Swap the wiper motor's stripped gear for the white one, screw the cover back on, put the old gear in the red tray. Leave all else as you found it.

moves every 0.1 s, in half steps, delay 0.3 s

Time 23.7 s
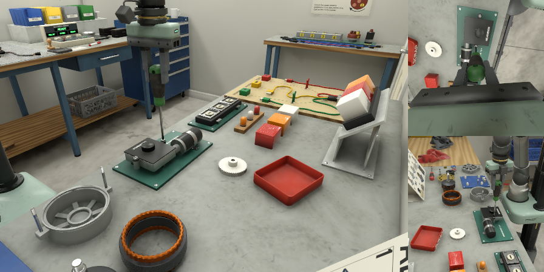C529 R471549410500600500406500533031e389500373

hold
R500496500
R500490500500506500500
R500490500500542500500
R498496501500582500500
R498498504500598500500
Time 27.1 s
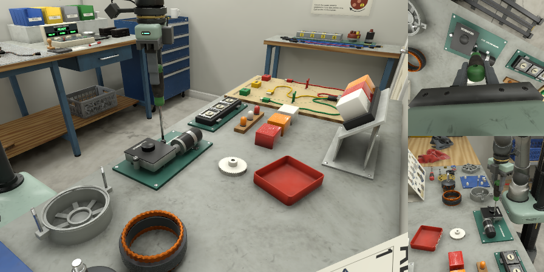C529 R471549410500600500495500600031e387500376

R503504498500386500500
R503504498500386500500
R503504498500386500500e503502498
R503504500500386500500
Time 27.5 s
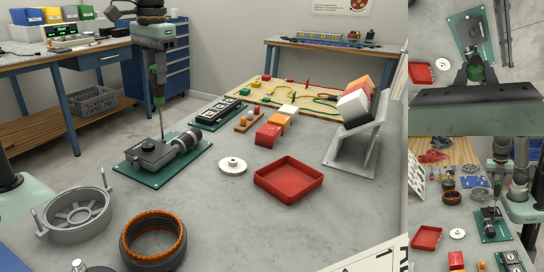C529 R471549410500600500421500561031e388500374

R503504500499386498500
R503504500500386500500
R503504500500386500500
R504504502500386500500
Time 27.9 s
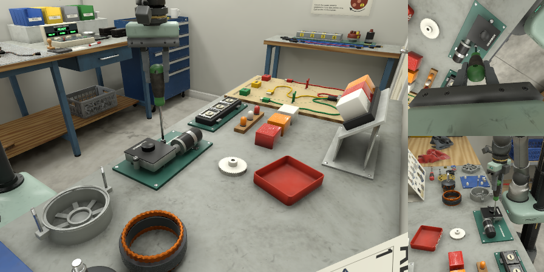C529 R471549410500600500402500481031e389500373

R503504500500394500500
R503504500500432500500
hold
hold
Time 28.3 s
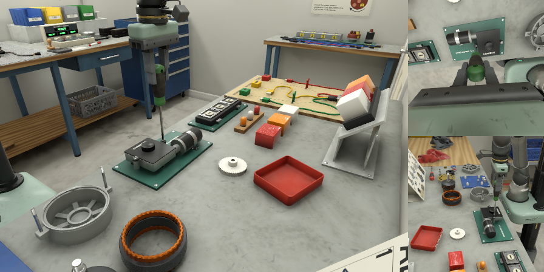C529 R472549410500600500450500414031e391501371

hold
R500496500
R500488500500506500500
R500488500500546500500
R499496498500588500500
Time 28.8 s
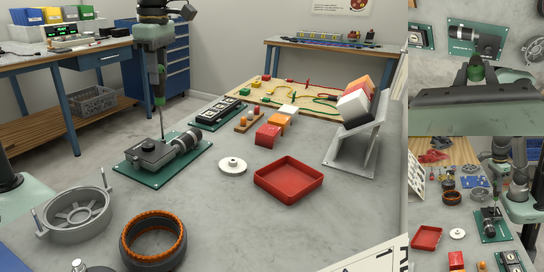C529 R472549410500600500467500406031e392501370

R497500500500608500500
R497500500500612500500
R497500500498612501500
R497498500498610501500
